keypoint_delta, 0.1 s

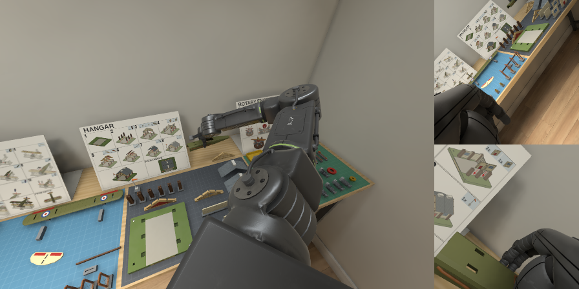R -71 498 585, -4 99 10, -32 -10 94, 34, tips 11 12 104, 20 57 105, 5 59 105, -8 36 47, -18 35 43. L -424 406 -375, 0 100 0, 6 0 -100, 22, tips 12 -15 104, 13 -64 105, 5 -37 62, -8 -34 55, -18 -33 50. Base. Head -63 41. Camera 1451, 0 66 75, 100 0 0

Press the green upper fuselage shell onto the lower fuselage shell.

R498498498497500514506502486t500516497i499494498m500491497r500500500l500500500 L498501498501501495501501504t500500500i500500500m500500500r500500500l500500499 B508525484 E501500
